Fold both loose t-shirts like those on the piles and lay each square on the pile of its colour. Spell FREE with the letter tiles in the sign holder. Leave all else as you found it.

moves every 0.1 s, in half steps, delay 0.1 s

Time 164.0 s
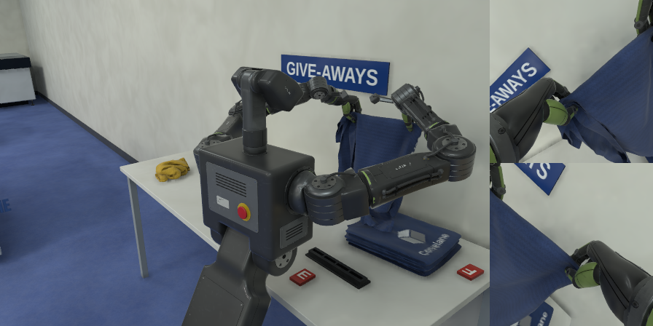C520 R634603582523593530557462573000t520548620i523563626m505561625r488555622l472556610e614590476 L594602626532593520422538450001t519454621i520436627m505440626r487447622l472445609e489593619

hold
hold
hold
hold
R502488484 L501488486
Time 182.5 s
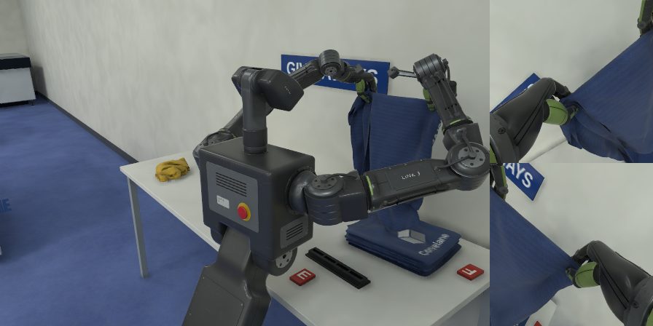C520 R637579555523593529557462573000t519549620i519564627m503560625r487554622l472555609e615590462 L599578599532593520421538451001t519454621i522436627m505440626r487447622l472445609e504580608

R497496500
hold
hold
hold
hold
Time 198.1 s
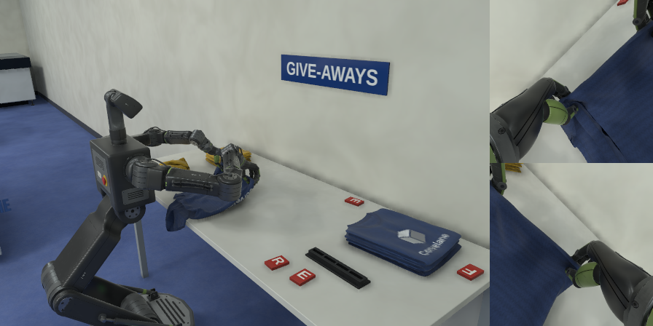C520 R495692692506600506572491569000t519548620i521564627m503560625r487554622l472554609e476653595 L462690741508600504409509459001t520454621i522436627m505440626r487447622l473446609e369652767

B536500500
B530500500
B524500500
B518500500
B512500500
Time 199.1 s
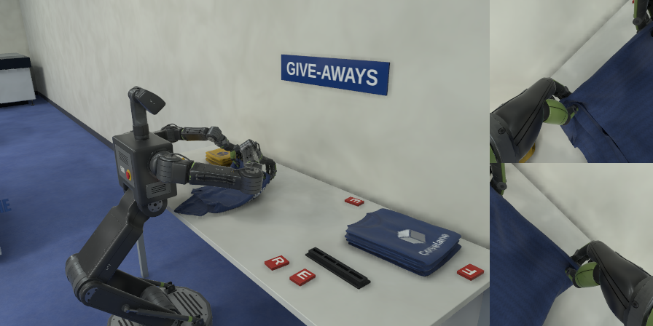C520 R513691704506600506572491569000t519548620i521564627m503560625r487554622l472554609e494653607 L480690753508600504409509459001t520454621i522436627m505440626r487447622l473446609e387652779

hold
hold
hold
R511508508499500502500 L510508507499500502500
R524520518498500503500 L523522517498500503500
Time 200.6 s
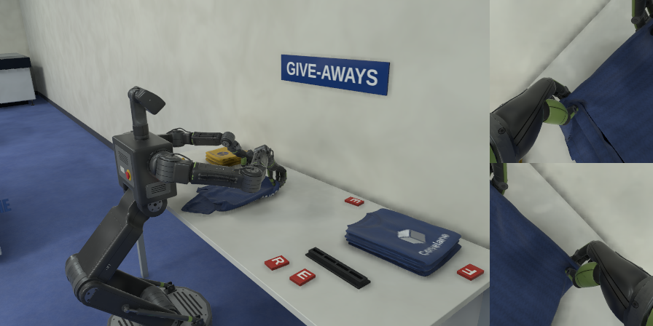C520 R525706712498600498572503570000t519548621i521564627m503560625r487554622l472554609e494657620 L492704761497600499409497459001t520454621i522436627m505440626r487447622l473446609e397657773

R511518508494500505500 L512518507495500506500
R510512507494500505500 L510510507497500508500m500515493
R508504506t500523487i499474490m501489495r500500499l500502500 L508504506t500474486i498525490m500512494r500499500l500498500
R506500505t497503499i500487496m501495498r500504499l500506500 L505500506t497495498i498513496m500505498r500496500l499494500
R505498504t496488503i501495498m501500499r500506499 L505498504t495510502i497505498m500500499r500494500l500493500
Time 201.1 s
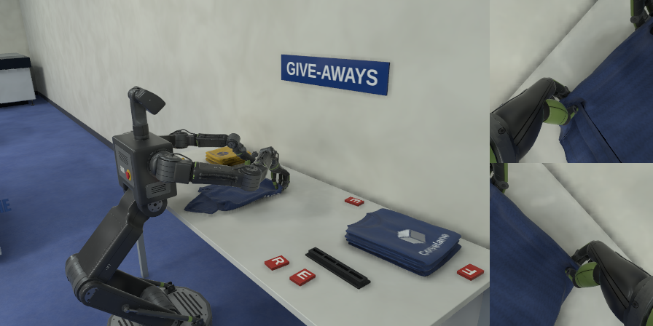C520 R528710715493599493571510570000t519548621i520563627m503560625r487554622l472554609e493658627 L495709763490599496409490459001t520455622i524437627m504440626r487446622l473446609e402658769

R505498504t496483503i501499498m501503499r500509500l500508500 L505498504t494514503i496501499m500498499r500492500l500493500
R504498505t496483503l500506500 L506498505t495514502i498500499m500497499l500494500
R504498505t497485502i500505500m500505501r500506500l500507500 L505498504t496512501i499497499m500495500r500494500l500494500
R504496505500500500500t498489500 L503498502t498510500i500497500l500495500
R504496505t499490499i500505500m500505500r500504500l500505500 L504498501t499509499i501495500m500495500r500495500l500495500
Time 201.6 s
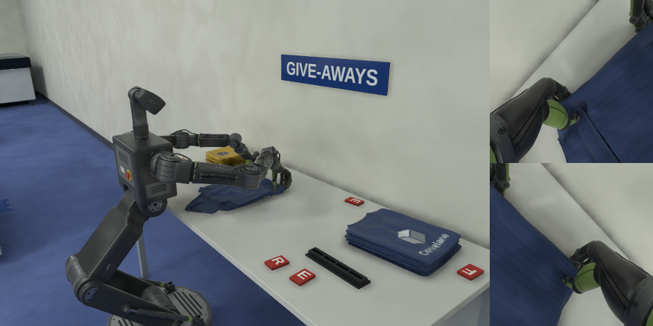C520 R530711716493599493571510570020t515528625i521563625m504563625r487564622l472565610e493658629 L497709764490599496409490459020t514472625i520437625m504437625r487436622l472435609e404657768

R502496504 L504498501l500496500
R502496504t501499500i500505500m500505500r500505500l500505500 L506496502t500506499i500495500m500495500r500495500l500495500
R502496504t501503500 L503496502t501500500i500496500
R502498504t501501500i500505500m500505500r500505500l500505500 L503498502t502500501i500495500m500495500r500495500l500495500
R502498504 L503498502i500496500
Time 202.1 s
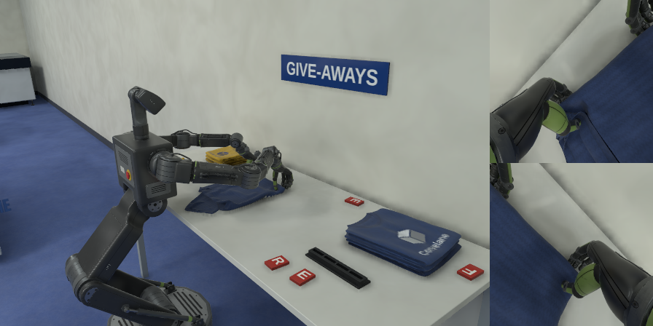C520 R532710717492599493571510570035t514520624i521570625m504570625r487571622l472572610e493658631 L499709765490599496409490459036t513481624i521430625m504430625r487429622l472427609e405657767

R502496504 L503498500
Lt500499500
hold
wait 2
R500498500t500497500i500503500m500503500r500503500l500503500 L500498500t501502500i500497500m500497500r500497500l500497500
Rt500494500i500506500m500505500r500506500l500506500 L502498501t501505500i500495500m500494500r500494500l500494500
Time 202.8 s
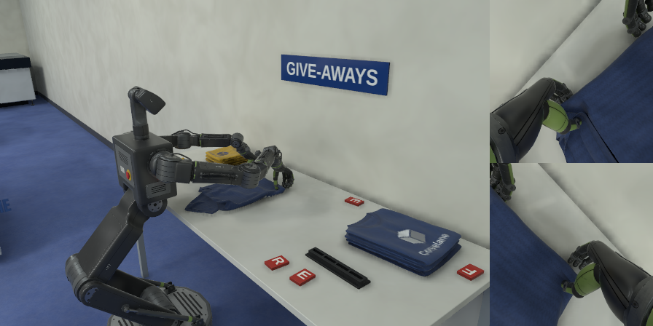C520 R532710718493599493571510570039t515520624i521574625m504574625r487574622l472576610e492658632 L500709765491599496409490459040t515481625i521426625m504426625r487426622l472424609e406657766

R500498503 L503496502t501506499m500495500
R500496503t500495500i500505500m500505500r500505500l501505500 L502496501t500507499i500496500m500496500r500495500l500496500
R500496503m500504500r500504500 L502496501t500504500i500496500m500497500l500497500
R502496501t500497500i500503500m500503500l500503500 L502496501i500496500m500497500r500497500l500497500
R500488500501500498500m500502500 L500488500
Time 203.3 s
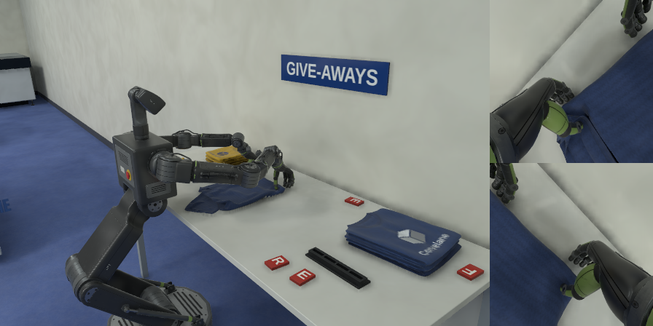C520 R533710719493599493571510570053t515513624i521581625m504581625r487582622l473584610e492658633 L501709766491599496409490459055t515489624i521419625m504419625r487418622l472416609e407657765

R499478502502500497500t500498500i500502500m500502500r500502500l500502500 L500478500501500496500t500501500i500498500m500498500r500498500l500498500e499486504
R500466500502500497500e504480498 L499466502502500494500
R498458499502500497500t501498500i500502500m500502500r501502500l500501500 L499458502t500502500i500499500m500498500r500498500l500499500
R498452499504500495500m500501500 L498454499502500497500i500499500
R497454498r500501500 L498454499502502494500
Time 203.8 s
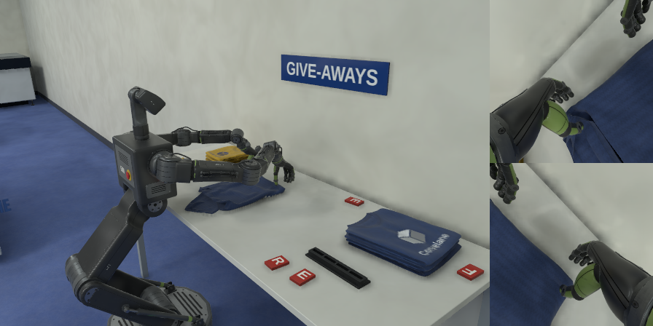C520 R534703719495600495571507570059t515510624i521584625m504584625r488584622l472587610e493654632 L502702766493600497409493459059t515490624i521416625m504416625r487416622l472414609e406654767

R495456496504492498500 L496460499501508496500
R490460497503482500500 L493464500501516498500
R483464493501480498500 L490464500501520498500
R475464489501480498500 L486466499500520497500
R466462485501480498500 L481466499498520499500
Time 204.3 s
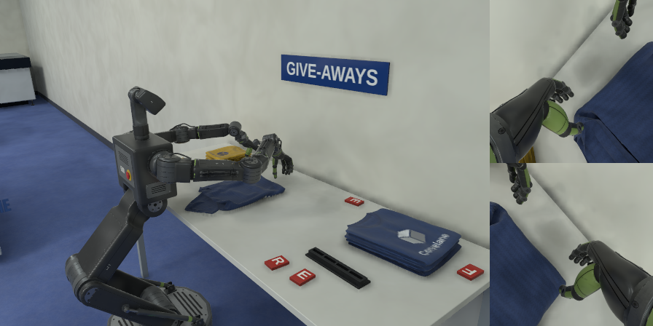C520 R532692718497600497563504578060t515510624i521584625m504584625r487585622l472587610e494651629 L501692766496600499405496470060t515491624i521416625m504416625r487415622l472414609e404650769

R460462483501480498500 L478466499501520498500
R453464480503480500500 L476466499501520498500
R448466477502480501500 L471468499500520497500
R440466473500480500500e502490464 L468468496500520497500
R434466471500480500500e502484464 L465470497498520499500
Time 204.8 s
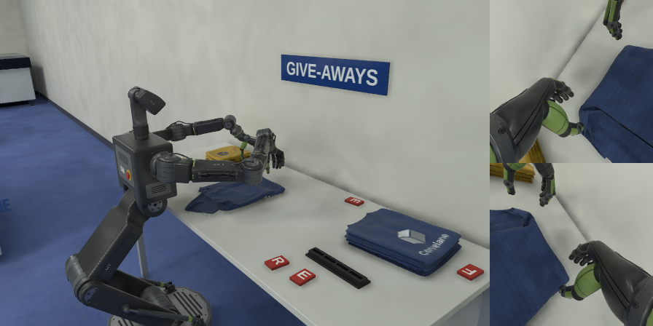C520 R520683713499600498547502588060t515510624i521584625m504584625r487585622l472587610e495649620 L495683766498600500401498489060t515491624i521416625m504416625r487415622l472414609e398648774

R428466469501480498500 L462470497500520500500
R425466467501478498500 L458472499501520498500e470492517
R419466465502478501500 L457470498500520497500e467492518
R416468463502480501500 L455472497498520499500e465494517
R410470461500480500500 L451474496500520500500e467498515
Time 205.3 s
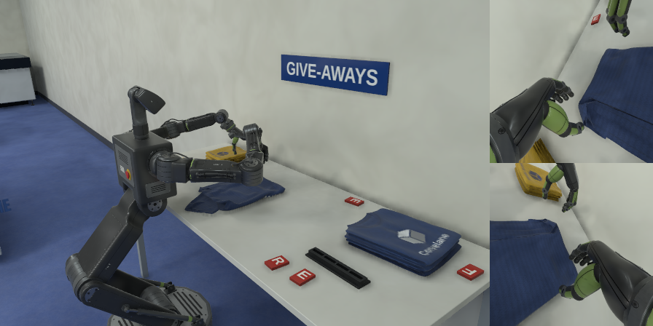C520 R500674705500600500529500596060t515510624i521584625m504584625r487585622l472587610e495645609 L484676765500600500400500508060t515491624i521416625m504416625r487415622l472414609e389646779

R413470463500482500500 L454474496501520498500e468498514
R443480476500488500500 L470484497e478496509
hold
L500500500499500502500
hold
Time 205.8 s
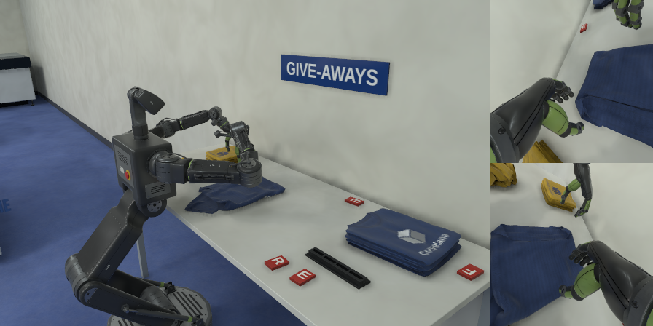C520 R486670698501600500519500598060t515510624i521584625m504584625r487585622l472587610e494644603 L477672765500600500402500518060t515491624i521416625m504416625r487415622l472414609e382645782

R498498499
hold
hold
R496498499 L497498498
hold
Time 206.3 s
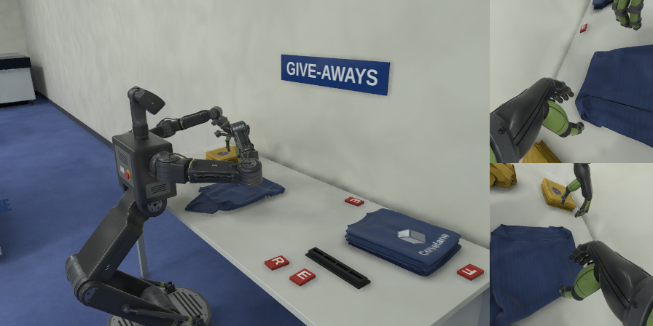C520 R486670698500600500519500598060t515510624i521584625m504584625r487585622l472587610e494644603 L477672765500600500402500518060t515491624i521416625m504416625r487415622l472414609e382645782

L498498499
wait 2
R475500514500494500500i500499500r500499500 L503502502500490500500
R451502529500488500500t500502500l500499500 L510506507500478500500t500499500i500501500m500501500r500501500
R442506535500484500500t500501500m500499500 L513510509500472500500
R446508533500484500500t500502500i500499500m500499500r500499500l500499500 L513512509500472500500t500498500l500501500
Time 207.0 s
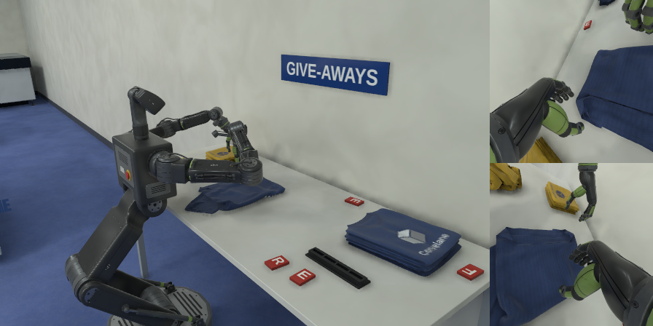C520 R481670701500600500514500599059t515510624i521584625m504584625r487584622l472586610e495644607 L478673766500600500401500511060t515491624i521416625m504416625r487415622l472414609e383645781

R447510531500486500500t500501500i500499500m500498500r500499500 L512512507501474498500t500499500
R449510529500486500500t500501500m500499500r500498500l500499500 L512512507501474498500t500498500i500501500
R451512529500486500500i500499500m500499500 L511514505500472500500t499500500
R451514529500486500500l500499500 L511514505500472500500t500499500r500501500
R453514527500486500500t500506500i500497500m500499500r500499500 L511514505500474500500m500501500
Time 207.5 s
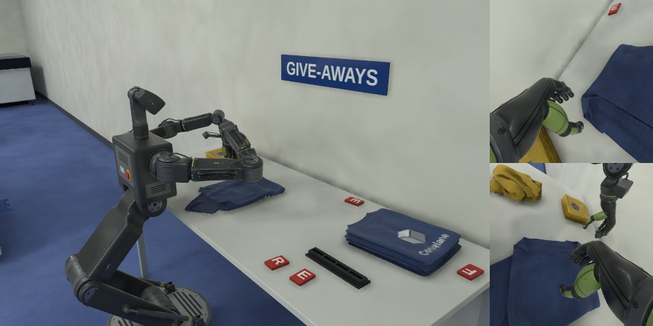C520 R467673710500600500500500600056t516511624i521583625m504583625r487583622l472584610e495645618 L482677768500600500401500485057t515489624i521417625m504416625r487416622l472415609e385646780

R455514527502484501500t499501500i500499500m500500501r500499500l500499500 L511514505500474500500t500499500i500501500l500501500
R459518525502484501500t500506500i500497500m500498500 L511516505502472501500m500501500
R459520525500486500500t499500500i500499500m500499500r500499500l500499500 L511518505502472501500t500499500r500501500
R461520523500486500500t500499500m500498499r500499500 L511518505500472500500m500501500
R462520522500486500500t500498500i500499500m500498500r500498500l500499500 L508518506500472500500t500499500i500501500
